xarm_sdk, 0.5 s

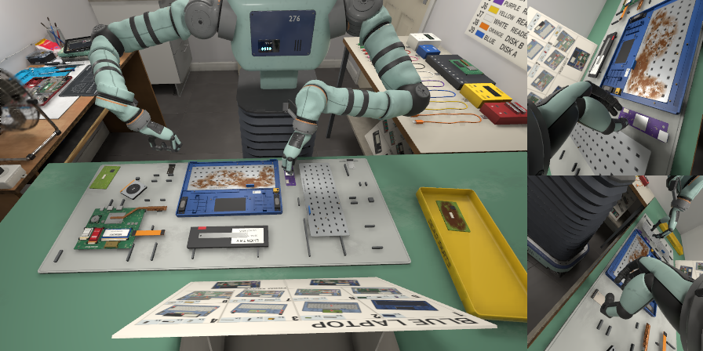R 348 -360 69, 0 -14 -99, 3 99 -14, 13, tips 14 21 91, 14 58 92, 5 36 62. L 406 19 56, -10 5 -99, -86 49 12, 14, tips 13 -26 104, 17 -53 105, 4 -52 105. Base. Camera 928 -59 581, -68 -1 -73, 1 100 -1
right.set_servo_cartesian([348.2, -360.3, 69.5, -171.7, 0.1, 178.4])
right.set_gripper_position(141)
right.move_thumb(14.4, 21.1, 90.6)
right.move_index(14.3, 57.9, 92.1)
right.move_middle(5.3, 36.3, 62.2)
left.set_servo_cartesian([405.8, 18.5, 56.4, 173.4, -0.3, -119.5])
left.set_gripper_position(150)
left.move_thumb(12.9, -25.5, 104.0)
left.move_index(17.5, -52.6, 104.8)
left.move_middle(3.5, -52.2, 105.2)
base.move(0.0, 0.0, 0.0)

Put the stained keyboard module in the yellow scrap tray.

right.set_servo_cartesian([348.1, -360.6, 69.4, -171.8, 0.1, 178.4])
right.set_gripper_position(144)
right.move_thumb(13.7, 20.5, 90.6)
right.move_index(13.8, 58.4, 92.0)
right.move_middle(5.3, 36.3, 61.7)
left.set_servo_cartesian([437.9, -78.5, 55.8, 174.8, 0.3, -93.3])
left.set_gripper_position(151)
left.move_thumb(12.9, -25.9, 104.9)
left.move_index(17.5, -52.5, 105.6)
left.move_middle(3.5, -52.9, 105.2)
